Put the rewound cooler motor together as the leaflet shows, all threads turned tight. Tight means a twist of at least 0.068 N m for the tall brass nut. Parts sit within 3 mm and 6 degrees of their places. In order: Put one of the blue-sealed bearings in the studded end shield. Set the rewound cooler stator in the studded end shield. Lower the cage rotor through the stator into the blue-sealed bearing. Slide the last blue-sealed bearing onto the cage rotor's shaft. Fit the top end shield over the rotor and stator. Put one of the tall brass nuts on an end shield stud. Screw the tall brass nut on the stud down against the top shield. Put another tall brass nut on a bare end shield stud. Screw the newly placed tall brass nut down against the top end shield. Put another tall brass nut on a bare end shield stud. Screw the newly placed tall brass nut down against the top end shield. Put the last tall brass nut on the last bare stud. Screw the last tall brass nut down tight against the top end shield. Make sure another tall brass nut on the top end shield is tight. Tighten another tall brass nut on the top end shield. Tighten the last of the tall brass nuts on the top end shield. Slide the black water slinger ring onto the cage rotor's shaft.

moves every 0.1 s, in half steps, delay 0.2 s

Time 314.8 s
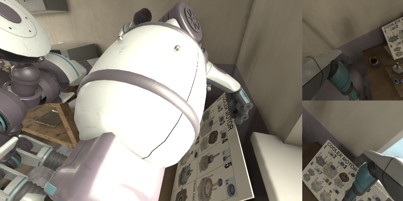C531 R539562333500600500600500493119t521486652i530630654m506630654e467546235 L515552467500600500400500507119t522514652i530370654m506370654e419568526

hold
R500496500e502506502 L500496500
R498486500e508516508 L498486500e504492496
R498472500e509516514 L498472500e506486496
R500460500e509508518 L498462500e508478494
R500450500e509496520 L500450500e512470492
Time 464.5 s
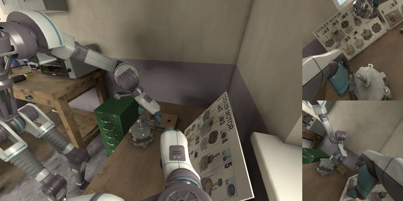C531 R510592325507582556510443582019t524531633i525586635m508554593e399576262 L494614385501600501412500548000t524454633i527429635m509446586e438578506

L504504499498586502500t501494497i501506497m500499497
L504502499498584500500m500499497
L504504499498582502500t501493497i501507497m500500497
L504504499498584502500m500500498
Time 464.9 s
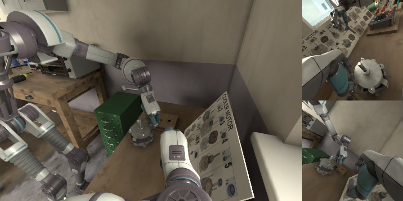C531 R510592325507582556510443582019t524531633i525586635m508554593e399575262 L494614385501600501456499590000t524454633i527429635m509445582e440566513

L504504497498586502500
L506504497500588502500
L504504497500596502500
L503504495500602502500t501494497i501506498m500500499
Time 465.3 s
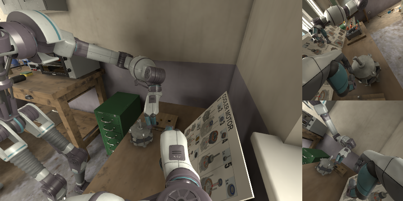C531 R510592325507582556510443582019t524531633i525586635m508554593e399575262 L494613384501600500514500599000t524454633i527429635m509445580e446563509

L503504495500580502500t500497499i500503499
L504504497502540502500t500501500i500501500m500500501
L502504502502488502500i500499500m500500501
L503504504502446500500t500501500i500498500e474496546
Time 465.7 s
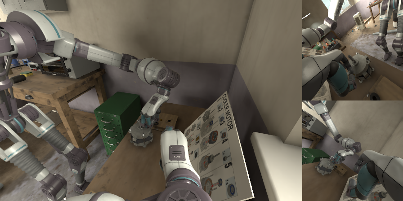C531 R510592325507582556510443582019t524531633i525586635m508554593e399575262 L494613383501600498567501574000t524454633i527430635m509445579e455565495

L501502506500420500500t500502500
L501500506500410500500t500503500i500497500
L501500506498406498500
L498500502498410498500i500498500
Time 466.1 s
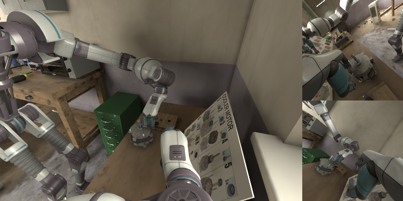C531 R510592325507582556510443582019t524531633i525586635m508554593e399575262 L495614384500600501535499594000t524456633i527427635m509445580e451564501

L496498503498414498500e451524539
L498498502498414498500t500501500m500501503
L496500503498414498500m500501507
L498498500499414496500m500500507
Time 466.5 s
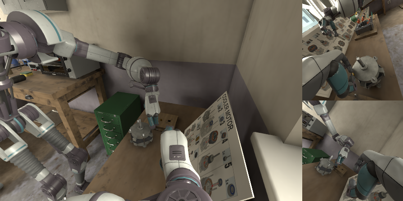C531 R510592325507582556510443582019t524531633i525586635m508554593e399575262 L495614385500600501481499598002t524458633i527425635m509445580e443565512

L496500501499414496500t500498501i500501501m500500510
L498498500500406498500t500495501i500504501
L496498501500396498500t500495500
L498496498502418498500t500496500i500502500
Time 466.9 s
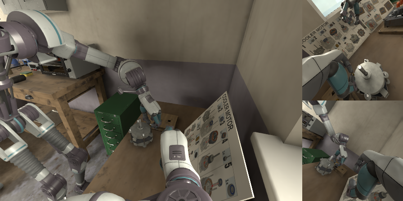C531 R510592325507582556510443582019t524531633i525586635m508554593e399575262 L494614386500600500423499564001t524457633i527425635m509446591e437573512

L498500498502458498500t500500499i500501499
Lt501498498i501504498m500500498
L500502500502500498500m500500496
L502500500502524498500t500498499
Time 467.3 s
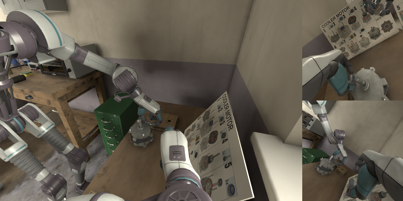C531 R510592325507582556510443582019t524531633i525586635m508554593e399575262 L494614386499600500403499523000t524454633i527428635m509446593e436584502

L502500500502556500500i500503499m500500496e503456546
L502502500500578500500m500500497
L504502499498586502500t500497499m500500497
L504502501498590502500
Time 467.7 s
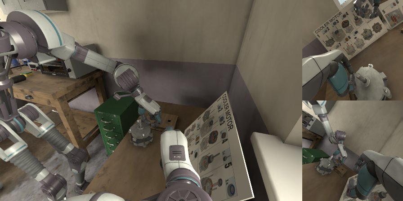C531 R510592325507582556510443582019t524531633i525586635m508554593e399575262 L494614385501600502412500547000t524454633i527429635m509446588e437580505

L504502499498588502500
L504502499498586502500
L506504499498584502500
L506504499498586502500
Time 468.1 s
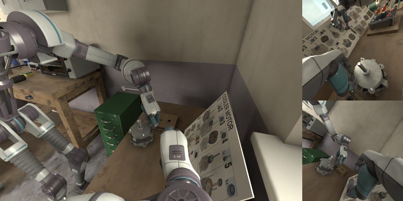C531 R510592325507582556510443582019t524531633i525586635m508554593e399575262 L494614385501600502455499589000t524454633i527429635m509446586e439569513

L506504497498586502500
L504504497498588502500
L504504497500598502500
L503504495502606502500
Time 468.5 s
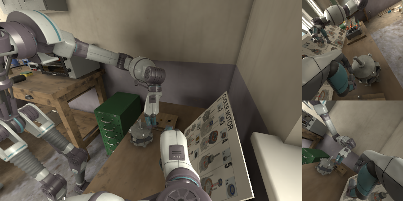C531 R510592325507582556510443582019t524531633i525586635m508554593e399575262 L495614384502600500514500599000t524454633i527429635m509446586e445565508

L503504495502580502500t500499500i500502500
Lt500501500i500501500
L500502502502484502500i500499500
L501502506500442502500t500502500e473496548
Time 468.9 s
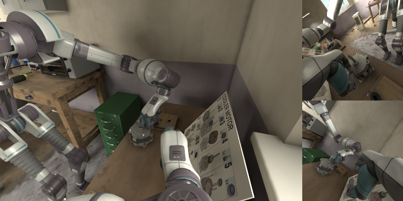C531 R510592325507582556510443582019t524531633i525586635m508554593e399575262 L495614383501600499567500574000t524454633i527429635m509446586e454566494

L501502508500418500500t500502500i500498500
L499500506498408500500t500503500i499497500
L499500504498408498500i499497500
L499498504498412498500i500498500
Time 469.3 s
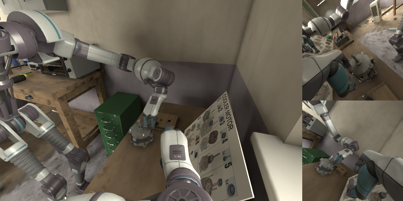C531 R510592325507582556510443582019t524531633i525586635m508554593e399575262 L495614384501600501540499592000t524456633i527427635m509446586e451565501

L498496502498416498500m500500503
L498498502498416498500t500501500m500500505
L496500503498416498500m500500505
L496500503498416498500m500500504
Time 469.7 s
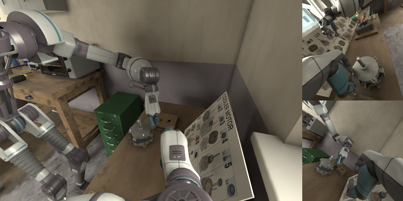C531 R510592325507582556510443582019t524531633i525586635m508554593e399575262 L495614385500600501480499598002t524458633i527425635m509446587e442565512

L496498501500414498500t501498500i500501500e486540484
L496498501500406498500t500495500i500505500
L498498498502398498500
L498500498502420498500i501505500
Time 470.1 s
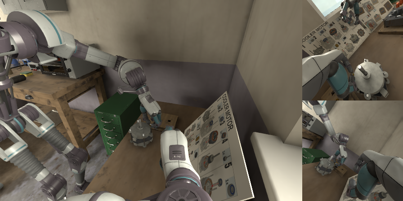C531 R510592325507582556510443582019t524531633i525586635m508554593e399575262 L494614386499600500423499564001t524457633i527425635m509446592e438571512

L498498498501458496500t500497500i500499500
L500500502502486498500t501500500i500501499
L500500502502498500500t501499499i500503498m500500498
L502502500502522500500m500500496e505480518
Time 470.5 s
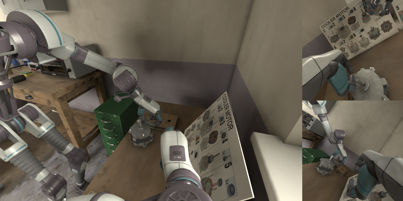C531 R510592325507582556510443582019t524531633i525586635m508554593e399575262 L493614385500600500403500524000t523454633i527428636m509446593e437582503

L502502498502552500500t501498499i501504499
L502502500500576500500t501497499m500500496
L502502502498586500500t500496498i501504498m500500496
L504502501498590502500t500496498i501505498m500500496
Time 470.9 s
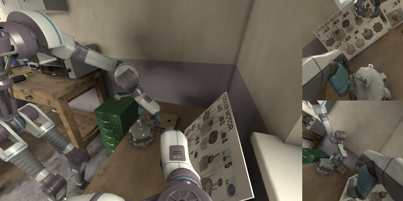C531 R510592325507582556510443582019t524531633i525586635m508554593e399576262 L494614385500600502411500545000t524454633i527429635m509446589e438578506

L504502499498588502500t500495498i501506497m500500496
L504502497498584502500m500500497
L504502499496582503500t501494498i501507497m500499497
L504502497498582502500t501494497m500499497
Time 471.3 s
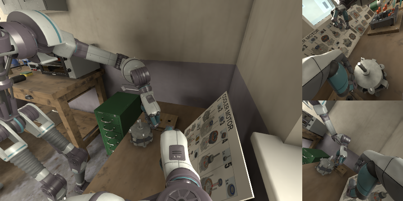C531 R510592325507582556510443582019t524531633i525586635m508554593e399575262 L494614385501600502454499589000t524454632i528429635m509446583e440567513

L504502497498582502500
L504502497500584502500
L503504495500592502500
L503504495500602502500m500500499
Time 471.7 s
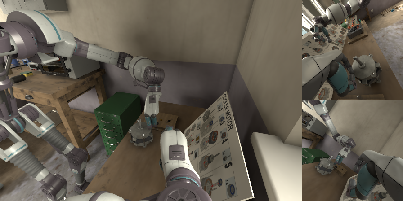C531 R510592325507582556510443582019t524531633i525586635m508554593e399575262 L494614384501600500509500600000t525454633i527429635m509445580e445564509

L503502495500590502500t500496498i501504498
L504502497500552502500t500499500i500501500m500500501e531494451
L502502500502518502500t500501500i500499500m500500501
hold
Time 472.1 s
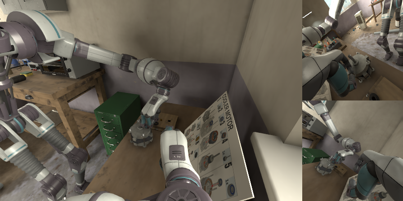C531 R510592325507582556510443582019t524531633i525586635m508554593e399575262 L495614383501600499566500575000t525454632i528429635m509445579e454565496

Lt500502500i500498500
L502502500t500502500
Lt500503500i500497500
Li499497500
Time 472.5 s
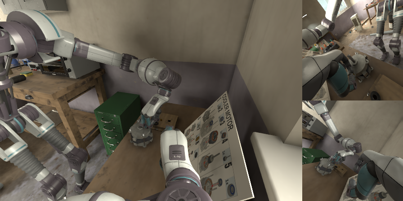C531 R510592325507582556510443582019t524531633i525586635m508554593e399575262 L495614384501600500568500573000t525455632i528427635m509445580e456564493

L500498500
L501482504m500501505
L503464508t499502501i500499500m500500507
L508464511500488500500t499504501i499497500m500500508
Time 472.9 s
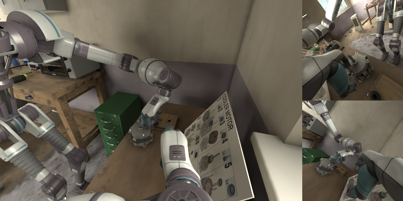C531 R510592325507582556510443582019t524531633i525586635m508554593e399575262 L495614383500600500568500573003t525458632i527424635m509445581e456564493

L508480515500476500500m499500507
L509496519500466500500i500498500
L507500517500462500500m500500503
L509500517500460500500t500501500
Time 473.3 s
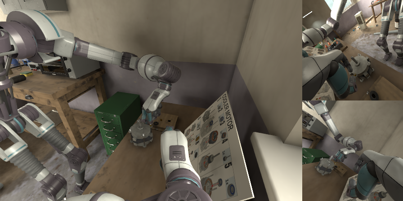C531 R510592325507582556510443582019t524531633i525586635m508554593e399575262 L496608386501600500560500580007t524461633i526421635m508445591e455562496

L511500519500458500500m500500501e476488544
L511502523500458500500
L512502525500460500500
L511502523500460500500
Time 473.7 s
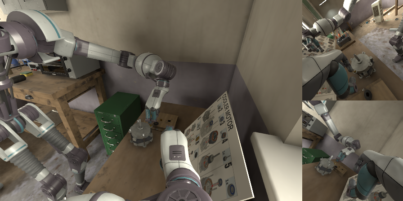C531 R510592325507582556510443582019t524531633i525586635m508554593e399575262 L498608389500600501538499592008t524462633i526421635m509445592e450561504

L511502523500460500500
L511502523500460500500
L511500523500460498500
L512502525500460498500
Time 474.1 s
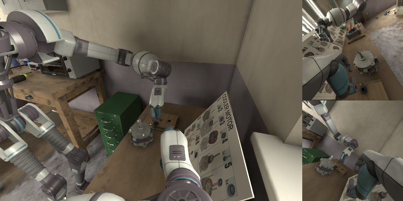C531 R510592325507582556510443582019t524531633i525586635m508554593e399575262 L501609395499600502506499600008t524462633i526421635m508446593e445559512

L509502523500460500500
L511502523500460500500
L511502521500460500500e483484525
L511502521502460500500
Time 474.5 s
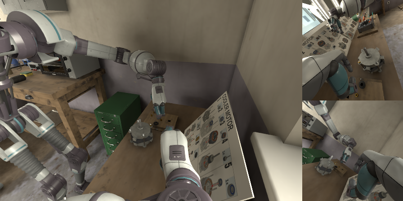C531 R510592325507582556510443582019t524531633i525586635m508554593e399575262 L503609399499600502481498598009t524462633i526421635m508446593e440557519

L508500515502460498500
L506502513502460498500
L506502511500460500500
L506502511500460500500
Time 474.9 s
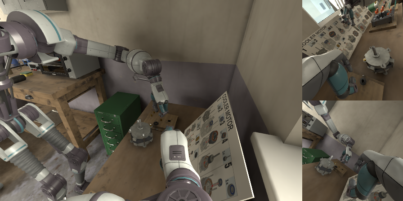C531 R510592325507582556510443582019t524531633i525586635m508554593e399575262 L505609403498600502451497587009t524462633i526421635m508446593e437554523

L506504511502460500500
L506506511502462498500
L508510515502466498500
L512534525500478500500
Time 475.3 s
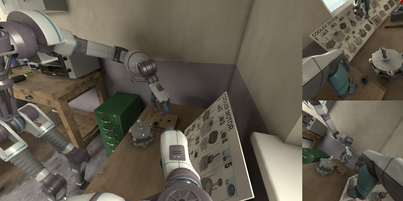C531 R510592325507582556510443582019t524531633i525586635m508554593e399575262 L506610406497600502428497569009t524462633i526421635m508446593e435556525

L514554528500490500500
L511560523
L505546509
L500526502
